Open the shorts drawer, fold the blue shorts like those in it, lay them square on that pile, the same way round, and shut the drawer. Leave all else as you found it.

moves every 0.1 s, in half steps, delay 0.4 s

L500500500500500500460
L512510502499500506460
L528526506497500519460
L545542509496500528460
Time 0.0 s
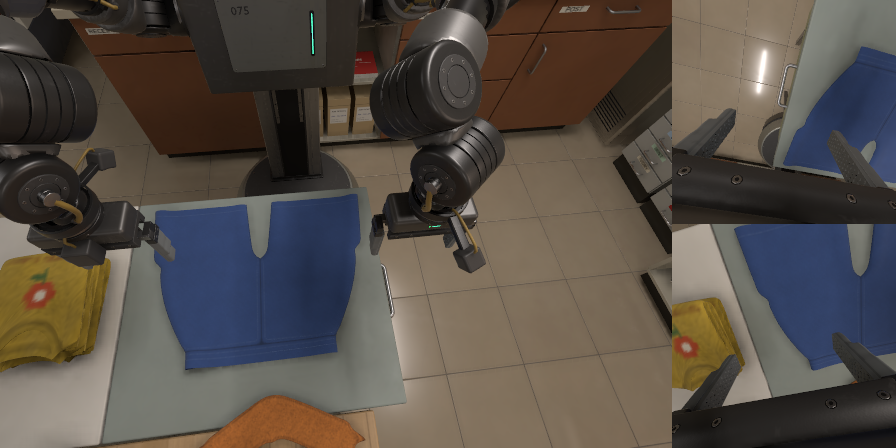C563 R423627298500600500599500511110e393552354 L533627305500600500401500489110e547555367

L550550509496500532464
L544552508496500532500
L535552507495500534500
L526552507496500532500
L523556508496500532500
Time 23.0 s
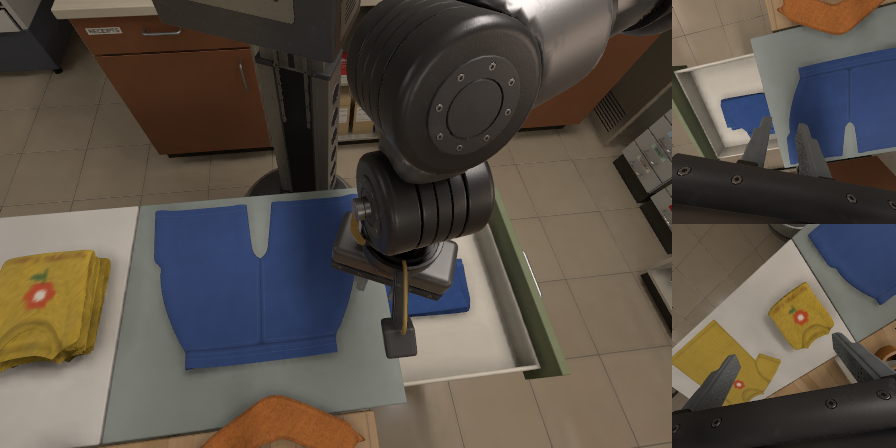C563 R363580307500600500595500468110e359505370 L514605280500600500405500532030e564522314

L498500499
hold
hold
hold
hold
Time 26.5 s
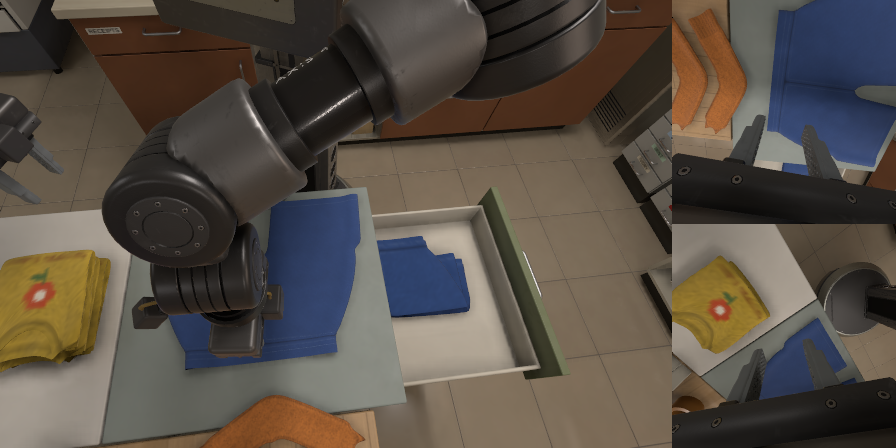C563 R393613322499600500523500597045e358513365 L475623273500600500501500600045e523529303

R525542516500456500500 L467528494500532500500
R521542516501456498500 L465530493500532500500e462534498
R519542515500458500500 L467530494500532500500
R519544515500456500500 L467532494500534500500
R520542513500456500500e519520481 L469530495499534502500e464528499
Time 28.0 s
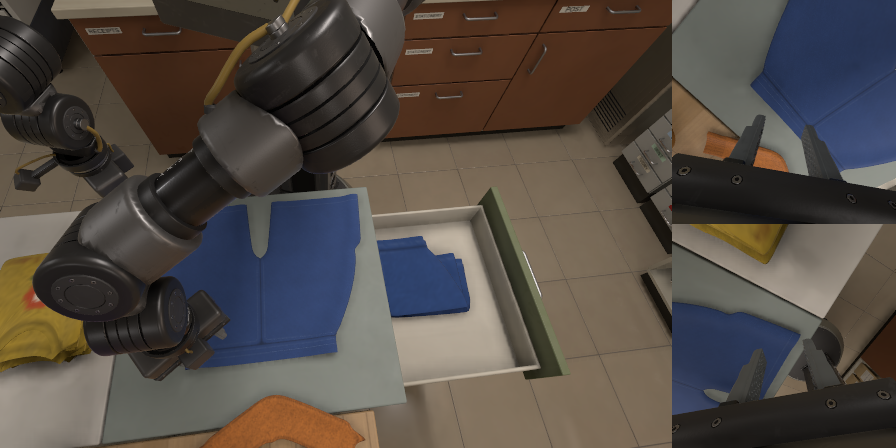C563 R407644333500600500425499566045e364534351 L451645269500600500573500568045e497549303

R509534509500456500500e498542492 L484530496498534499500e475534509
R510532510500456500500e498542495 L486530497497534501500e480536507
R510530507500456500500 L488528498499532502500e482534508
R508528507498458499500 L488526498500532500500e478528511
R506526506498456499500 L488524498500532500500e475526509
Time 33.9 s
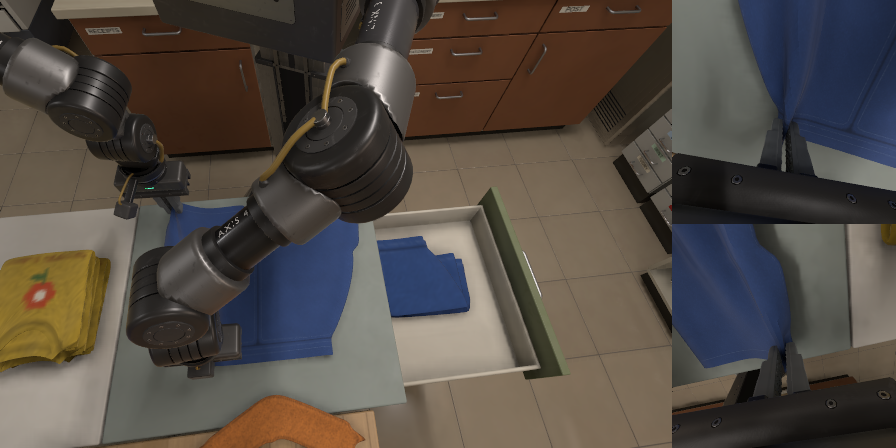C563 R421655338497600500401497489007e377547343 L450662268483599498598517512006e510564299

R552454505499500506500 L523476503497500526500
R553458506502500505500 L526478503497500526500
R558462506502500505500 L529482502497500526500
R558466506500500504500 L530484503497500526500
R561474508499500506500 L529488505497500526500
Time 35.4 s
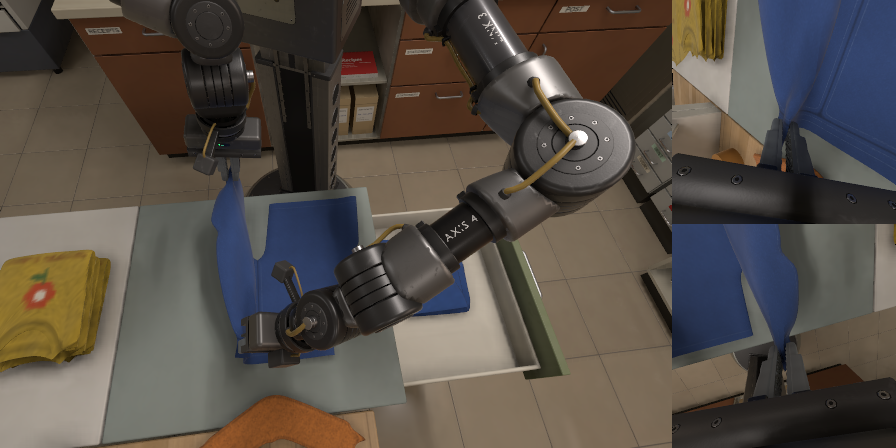C563 R456632342484599499402484489004e416531344 L467651269433574492573567509006e562572305

R497500501500500500490
hold
hold
hold
hold
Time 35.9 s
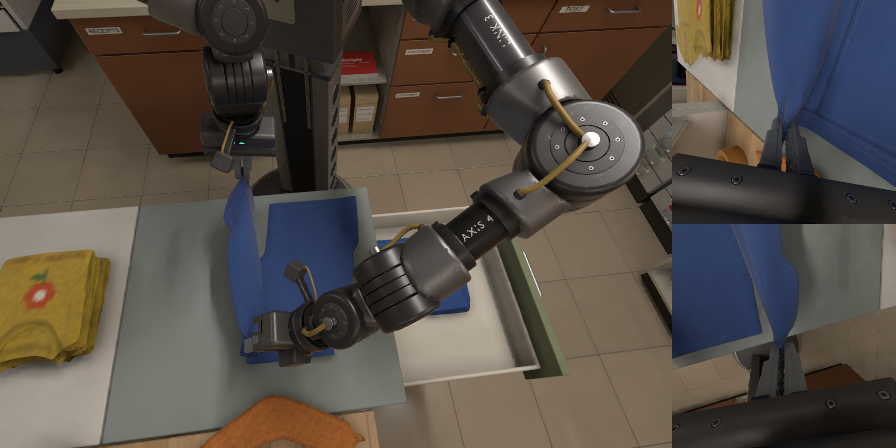C563 R459632342484599499402484489004e419531345 L468651269430571492570571509006e564573307

hold
L497500501
L497500501500502500500 B500500501
R497498501 L496500500 B500500503
L496500500 B500500505
R496498500500502500500 L493500501 B500500507
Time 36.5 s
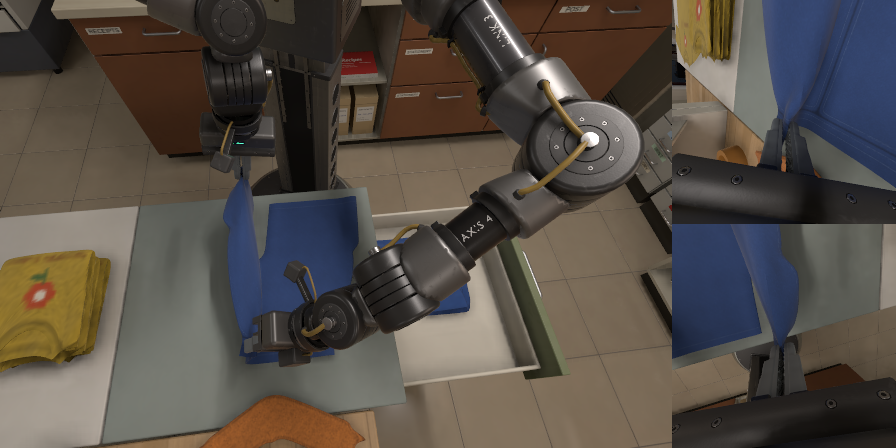C563 R459632342483599499402483489003e419531345 L468651269430571492570571509006e564573307

R495500502 L490500501 B500500509
R492500502500502500500 L486500501500502500500 B500500510
R490500501500504500500 L482500499500504500500 B500500511
R487500502 L478498499500504500500 B500500513
R485500503500506500500 L473498499500504500500 B500500515
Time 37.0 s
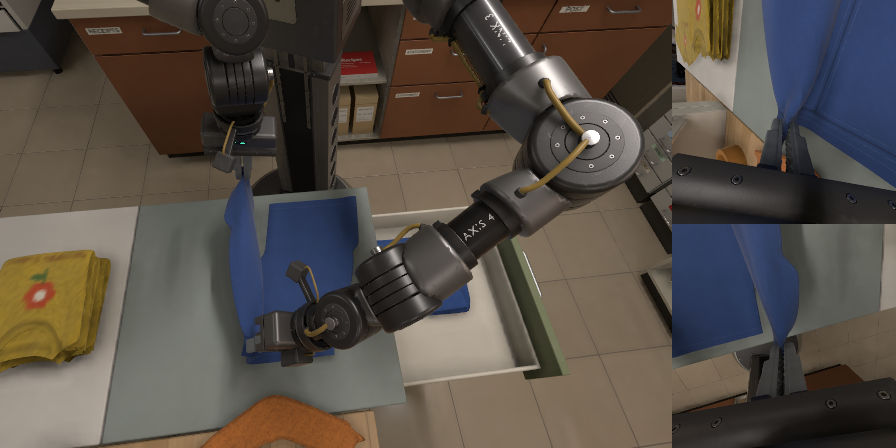C563 R460632342484599499402483488003e420531344 L469651270430571491570571509006e565573308

R483500502 L470498500500506500500 B500500516
R482498504500506500500 L465500502500506500500 B500500517
R478498502500508500500 L462500500500506500500e465496485 B500500518
R478500504500508500500 L456500501500506500500 B500500520
R476500503502508501500 L455498499498508499500 B500500520
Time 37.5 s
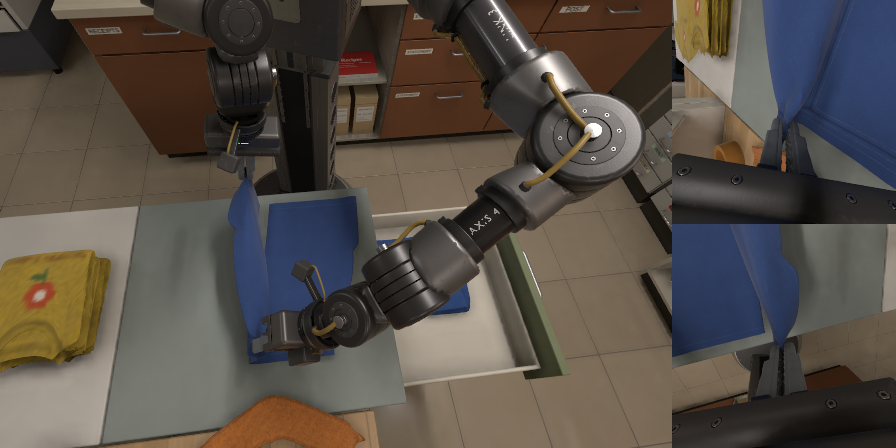C563 R461632342484599498402484487003e421531341 L471651269430571491570570510006e566573310

R475500505500508500500 L454500500500508500500 B500500521
R473498504499508502500 L451498498499510502500 B500500522
R470500504500508500500 L447500501500510500500 B500500524
R470500504500510500500e476494498 L445500500498510499500 B500500524
R469500503500510500500 L443500501500508500500 B500500524
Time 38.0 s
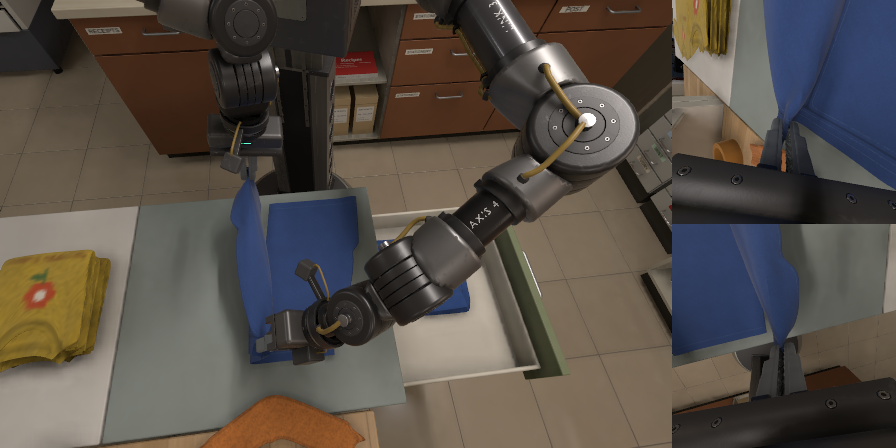C563 R462632342484599498402484486003e422531337 L473651270430571490570570511006e566573313

R467498503500512500500 L441500500500510500500 B500500525
R466498504502512501500 L441498500500510500500 B500500526
R466500504502510501500 L441498500500510500500 B500500526
R466500504500510500500 L438498501500510500500 B500500527
R466500504500510500500 L436500500500510500500 B500500526
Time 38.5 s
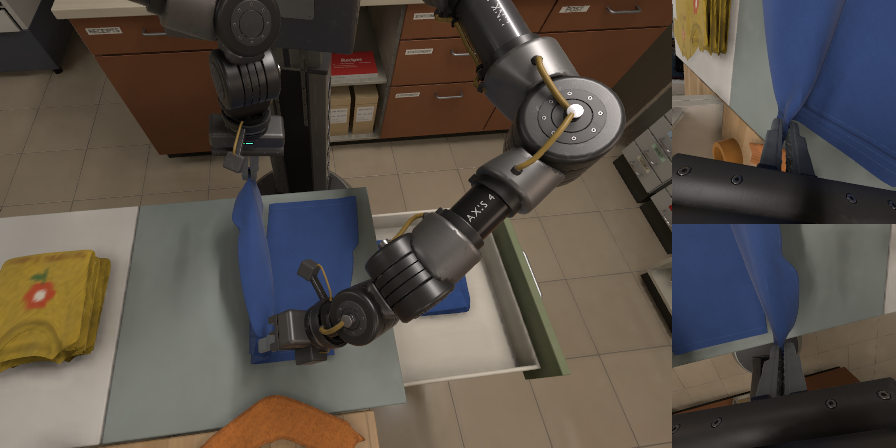C563 R463632342484599498402483485003e424530332 L474651270430571489570571511006e564574316

R463500505500512500500 L434500501498512499500 B500500527
R463500505499512502500 L434500501498512499500e438496485 B500500526
R464500503500512500500 L435500499500512500500e437496486 B500500526
R466498504500512500500 L435498499500512500500e435498485 B500500525
R464498503502512501500 L436500500499510502500e438502485 B500500525
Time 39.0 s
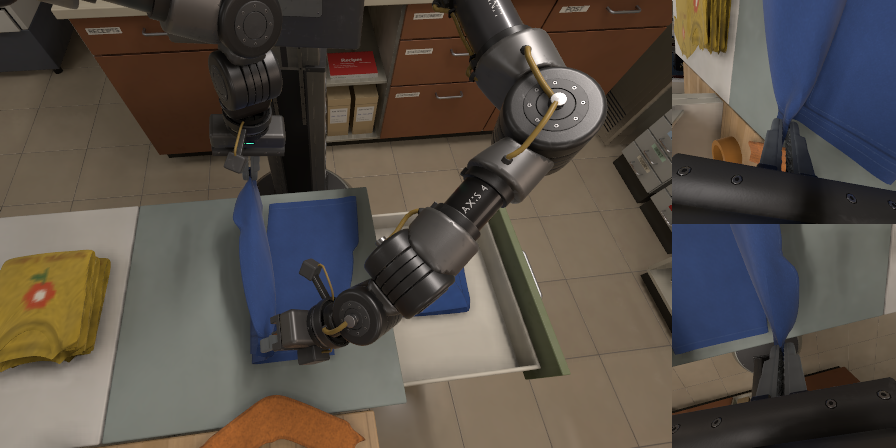C563 R463632342484599498403483485003e426530325 L474651270430571489570570512006e561575322

R464498503500512500500 L436500500500510500500e438502489 B500500524
R466500504500510500500 L438500501500510500500 B500500524
R468500505500510500500 L438500501500510500500 B500500523
R468500505501510503500 L441500500500510500500 B500500522
R469500503499510502500 L443500501500510500500 B500500521
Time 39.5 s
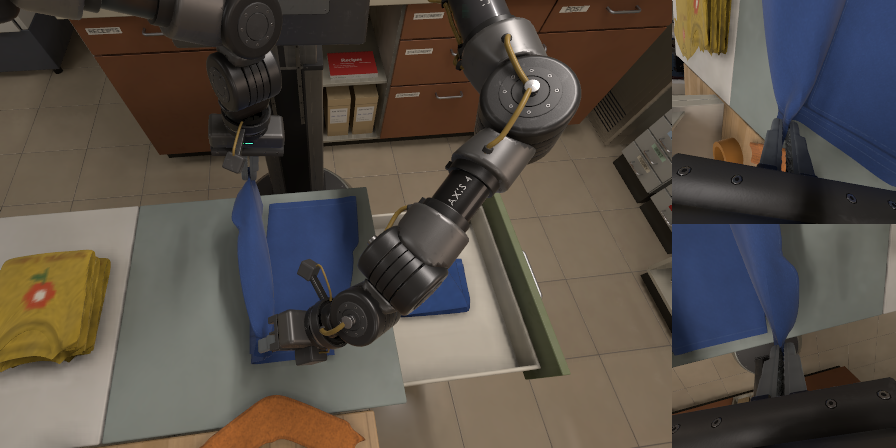C563 R463632341483599498402483486003e428530321 L474651269430571489570571511006e557575325

R469500503500510500500 L445498500498510499500 B500500520
R470500504500510500500 L447498501498510499500 B500500519
R472500505500510500500 L450500500500508500500 B500500518
R473500504500508500500 L452500501500508500500 B500500517
R476498503500508500500 L456500501500508500500 B500500515
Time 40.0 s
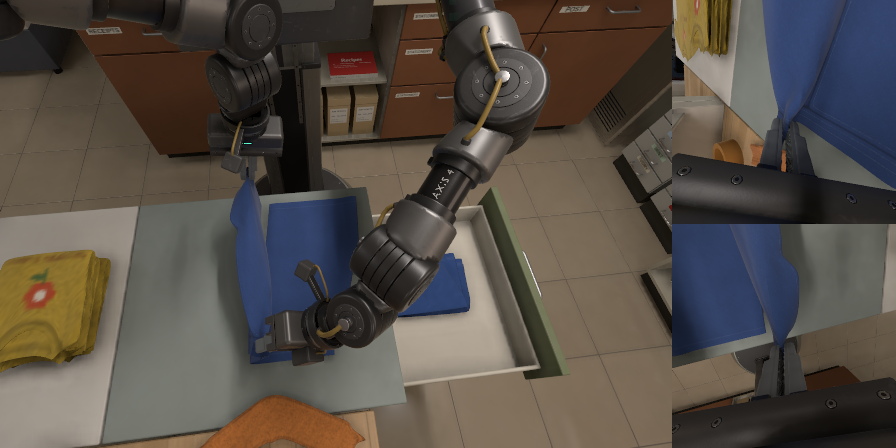C563 R462632342483599498402483486003e431530316 L472651270430571490570571511006e550576329

R478498504500508500500 L457500500500508500500 B500500514
R478500504500508500500 L459500500500506500500 B500500513
R480500503500506500500 L463500501500506500500 B500500511
R483500502502506501500 L468500501 B500500509
R485500503 L470500500500506500500 B500500507
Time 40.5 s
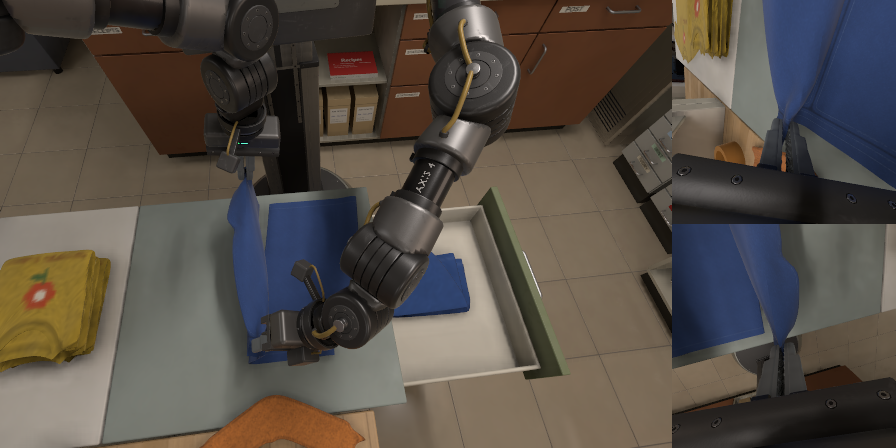C563 R461632342483599498402483488003e432530312 L471651270430571491570570510006e544576333

R486500501500504500500 L475500500 B500500506
R487500502500504500500 L479500500500504500500 B500500505
R492498502 L484500500
R494498503500502500500 L488500501499502502500
R495498502500502500500 L491498500
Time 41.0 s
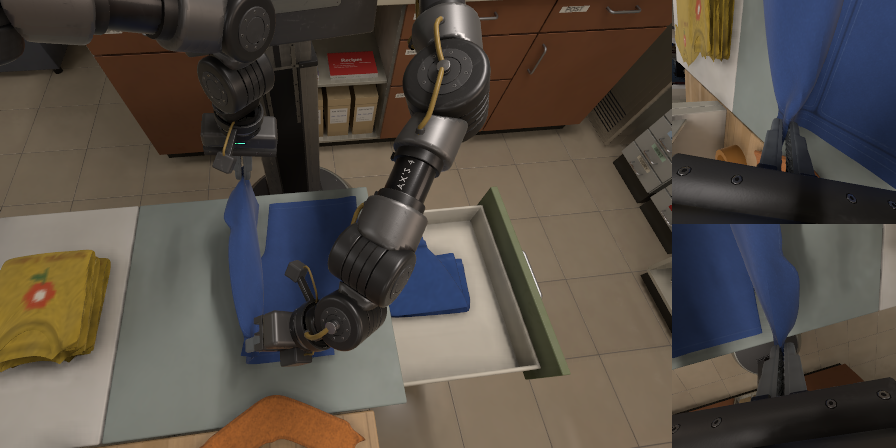C563 R460632342483599499402483489003e433530309 L468651269430571492570570509006e537578335

L493500501498502499500
R497500501 L494498499
hold
hold
hold
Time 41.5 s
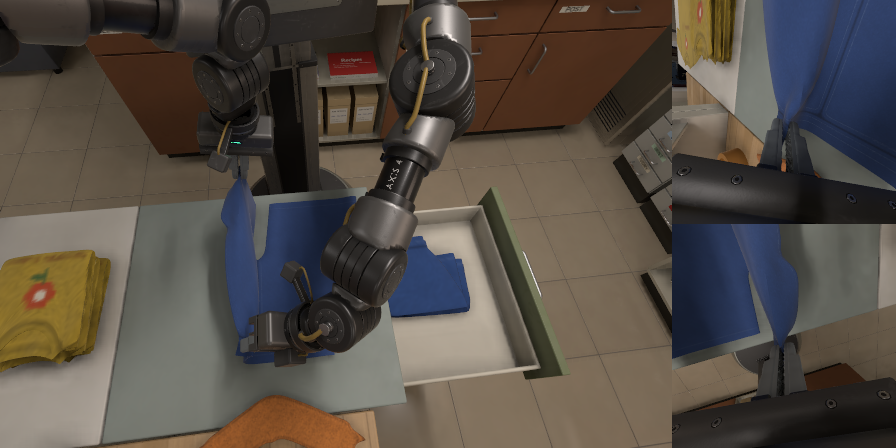C563 R458632342483599499402483490003e432530308 L466651270430571493570571508006e532578336

hold
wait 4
R511502501499498502500 L506500501499498502500
R521504502498496504500 L511502501
R532506504 L517502502499498502500
R538508505498498504500 L520502504
